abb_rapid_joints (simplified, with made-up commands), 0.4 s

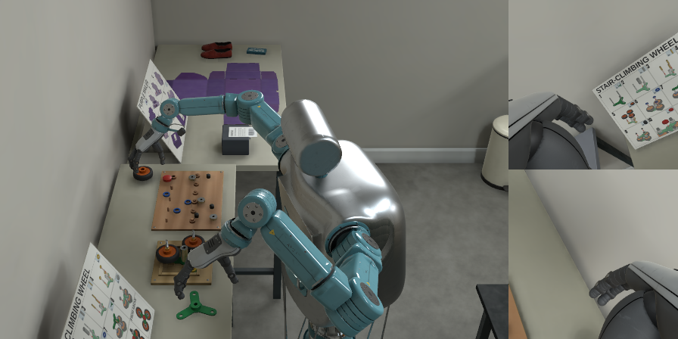R joints 67 88 -65 69 114 -53 -39, 458 -624 96, 0 1 -100, 98 19 0, 84, tips 16 -3 124, 24 96 125, 7 96 125. L joints 138 61 -83 99 93 -99 38, 464 327 423, 0 0 -100, -100 0 0, 96, tips 15 12 123, 21 -106 124, 4 -106 125. Torso joints 287. Base. Camera 668 1327 1437, -24 -78 -58, -96 29 0
T_ROB_R: MoveAbsJ [66.7,88.3,-64.7,69.2,113.8,-53.4,-38.7], v10, fine, tool0;
T_ROB_R: g_MoveTo 83.9;
T_ROB_R: Set_thumb [15.5,-2.8,124.4];
T_ROB_R: Set_index [23.5,96.0,125.5];
T_ROB_R: Set_middle [6.9,96.2,125.4];
T_ROB_L: MoveAbsJ [138.1,60.8,-83.0,98.7,92.9,-99.2,38.2], v10, fine, tool0;
T_ROB_L: g_MoveTo 96.0;
T_ROB_L: Set_thumb [15.2,12.0,123.1];
T_ROB_L: Set_index [21.2,-105.7,124.2];
T_ROB_L: Set_middle [4.1,-106.2,125.3];
Set_torso [286.5];
Set_base [0.0,0.0,0.0];

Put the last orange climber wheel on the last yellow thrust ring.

T_ROB_R: MoveAbsJ [76.2,81.5,-77.7,52.4,111.7,-47.1,-31.0], v200, fine, tool0;
T_ROB_R: g_MoveTo 84.1;
T_ROB_R: Set_thumb [15.6,-2.9,124.5];
T_ROB_R: Set_index [23.5,95.8,125.5];
T_ROB_R: Set_middle [6.8,96.7,125.3];
T_ROB_L: MoveAbsJ [138.5,60.6,-82.8,98.3,93.0,-99.6,38.1], v10, fine, tool0;
Set_torso [284.1];
Set_base [0.0,-0.1,0.0];
